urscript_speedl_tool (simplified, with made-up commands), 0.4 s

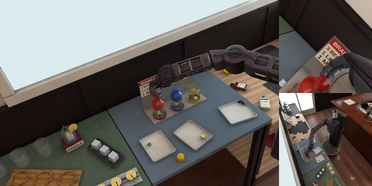R -40 831 946, 0 100 0, -51 0 86, 25, tips 12 20 104, 20 58 105, 5 58 105, -9 35 47, -18 35 43. Base. Camera 966, -9 64 76, 99 14 0

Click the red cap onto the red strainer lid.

speedl(in_tool([-0.001, -0.001, 0.024, 0.00, 0.00, 0.00]), a=5)
rq_move(222)
set_thumb([0.000, 0.000, 0.000])
set_index([0.000, 0.000, 0.000])
set_middle([0.000, 0.000, 0.000])
set_ring([0.000, 0.000, 0.000])
set_little([0.000, 0.000, 0.000])
set_base([0.000, 0.000, 0.000])
